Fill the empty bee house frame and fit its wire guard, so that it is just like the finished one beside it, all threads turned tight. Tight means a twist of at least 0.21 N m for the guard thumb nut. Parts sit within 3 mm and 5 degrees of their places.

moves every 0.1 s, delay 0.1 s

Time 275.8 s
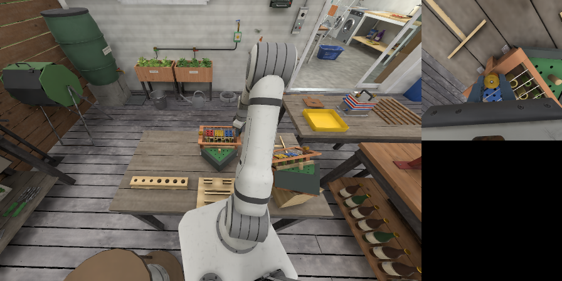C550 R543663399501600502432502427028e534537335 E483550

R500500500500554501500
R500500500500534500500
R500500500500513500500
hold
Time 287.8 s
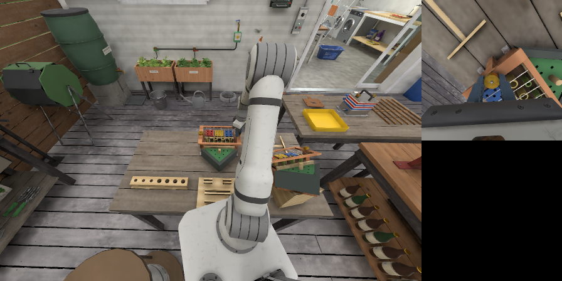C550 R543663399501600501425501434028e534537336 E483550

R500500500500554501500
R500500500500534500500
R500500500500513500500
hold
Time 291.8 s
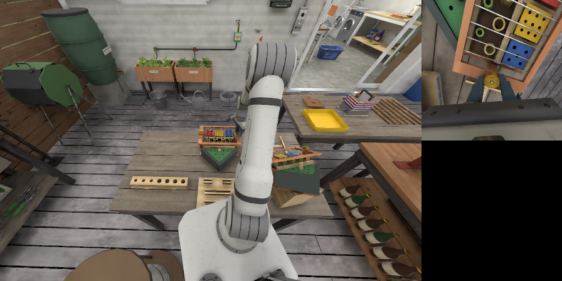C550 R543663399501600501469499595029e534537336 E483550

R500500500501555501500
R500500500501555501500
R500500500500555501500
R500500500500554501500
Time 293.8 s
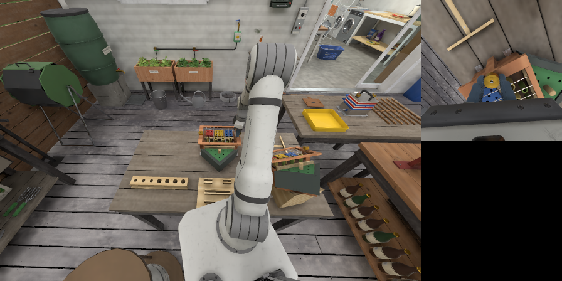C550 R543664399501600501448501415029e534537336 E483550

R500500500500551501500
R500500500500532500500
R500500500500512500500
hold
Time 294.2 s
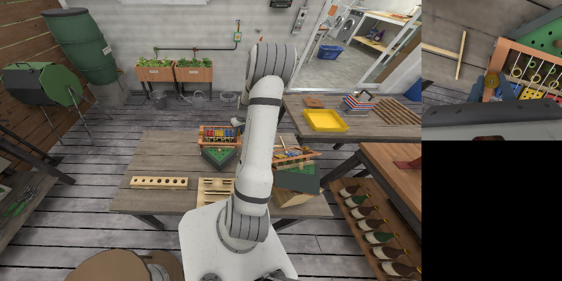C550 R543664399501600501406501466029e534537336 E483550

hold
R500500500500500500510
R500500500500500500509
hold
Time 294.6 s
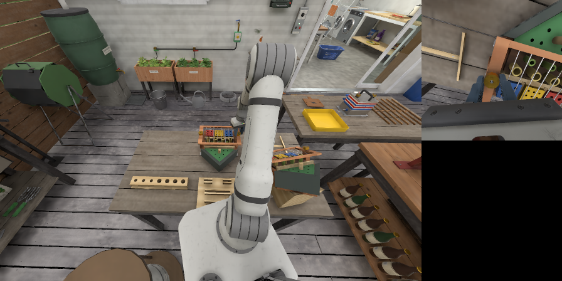C550 R543664399501600501405501467034e534537336 E483550

hold
R500499500500488500500
R500499500500467500500
R500500500500452499500
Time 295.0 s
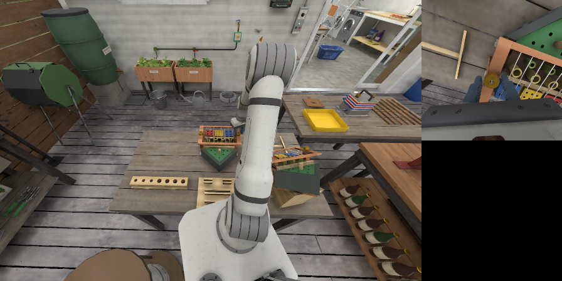C550 R543663399501600501410501456038e534537336 E483550

R500500500500448499500
R500500500500447499500
R500500500500446499500
R500500499499446499500
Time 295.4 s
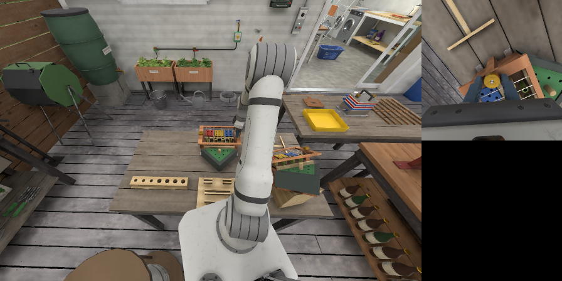C550 R543664399501600502466502406038e534537336 E483550

R500500499499446499500
R500500500500458500500
R501500500500479500500
hold
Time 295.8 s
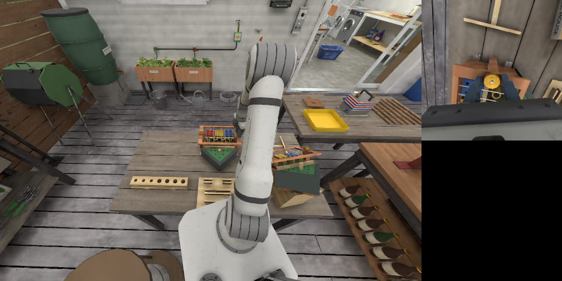C550 R543664399501600502531501405038e534537336 E483550

hold
R499499500500500500488
hold
hold
hold
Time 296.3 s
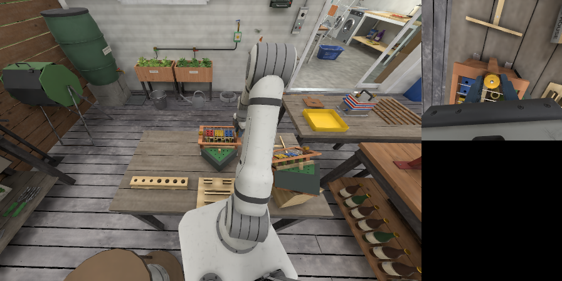C550 R543663399501600501533501406030e534537336 E483550

hold
hold
R500500500500508500490
R500500500500516500490
R500500500500519500490
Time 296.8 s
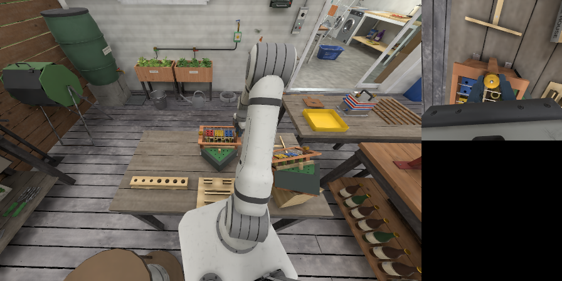C550 R543663399501600501529501404028e534537336 E483550

R500500500500519501500
R500500500500519501500
R501500500501519500500
R501500500501519500500
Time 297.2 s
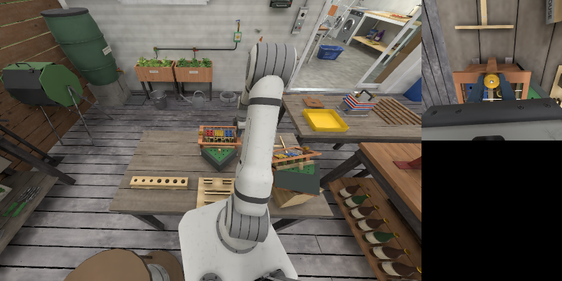C550 R543663399501600501502501400028e534537336 E483550

R501500500501520500500
R501500500500520500500
R501500500500519500500
R500500500500497500500
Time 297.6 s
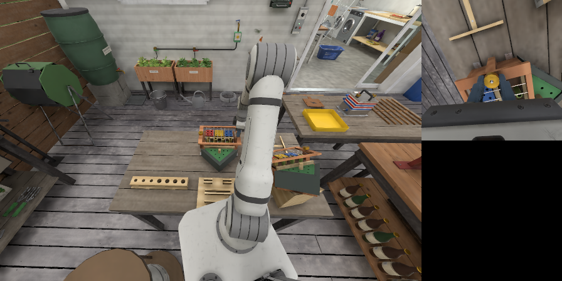C550 R543663399501600501475501403028e534537336 E483550

hold
hold
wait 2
R500500500500500500510
hold
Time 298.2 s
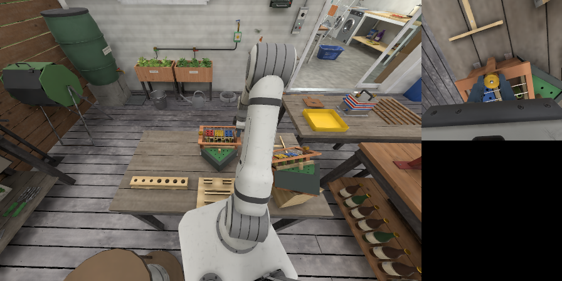C550 R543664399501600501477501403027e534537336 E483550

hold
hold
R500498500
R500492500
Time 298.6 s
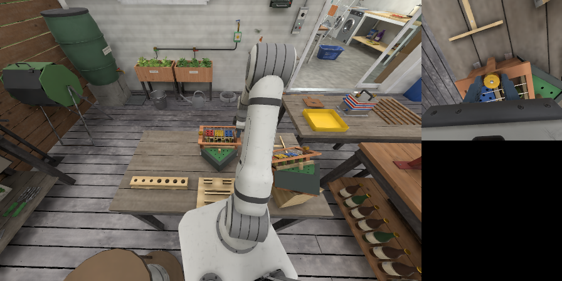C550 R543664399501600501477501403037e534537336 E483550

R500484499
R500471496
R499460491500500500533
R497459478
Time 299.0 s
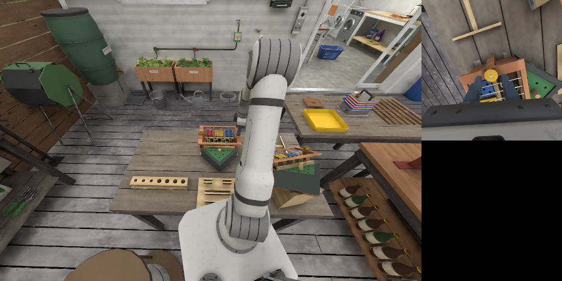C550 R543655398501600501477501403037e533534332 E483550

R495464466
R494470459500500500500
R495475460
R496483469
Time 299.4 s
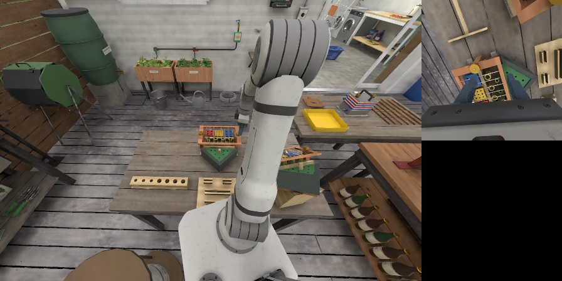C550 R541640384501600502477502403063e531524315 E483550

R497490480
R499495491
hold
hold
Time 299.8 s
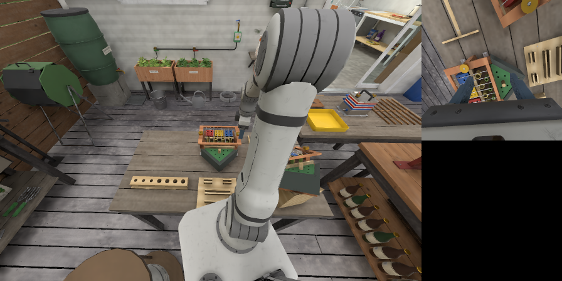C550 R540636377501600501477501403070e530520304 E483550

hold
hold
hold
hold
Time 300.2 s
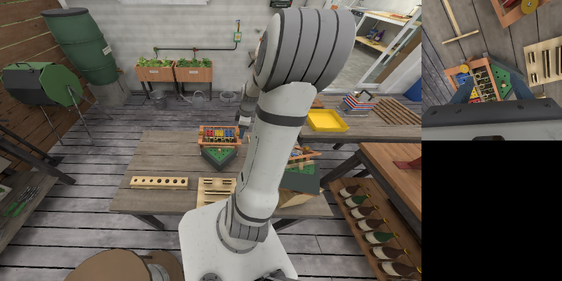C550 R540636377501600501477501403070e530520304 E483550

hold
hold
hold
hold
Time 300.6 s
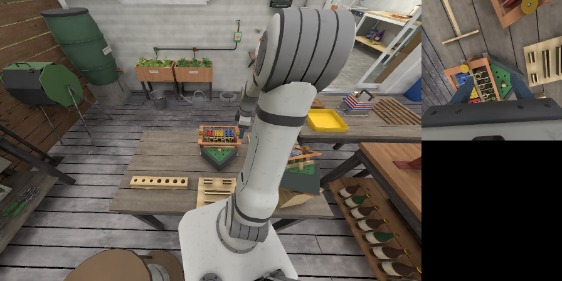C550 R540636377501600501477501403070e530520304 E483550

done
